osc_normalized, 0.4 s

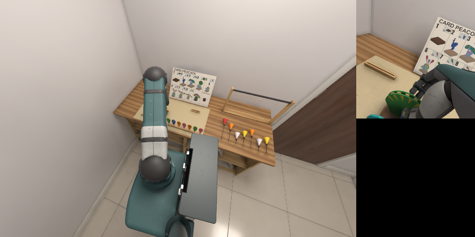R 247 -592 898, 35 -7 -93, -18 -98 0, 28, tips 15 24 124, 22 67 125, 4 67 125. Base. Head -78 54. Camera -45 102 1717, 12 -57 -81, -98 -21 0

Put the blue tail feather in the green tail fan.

[-0.020, 0.002, 0.092, 0.000, 0.000, 0.000, 0.42, 0.000, 0.000, 0.000, -0.006, -0.008, 0.000, 0.000, -0.006, 0.006, 0.000, 0.000, 0.000, 0.000, 0.000]
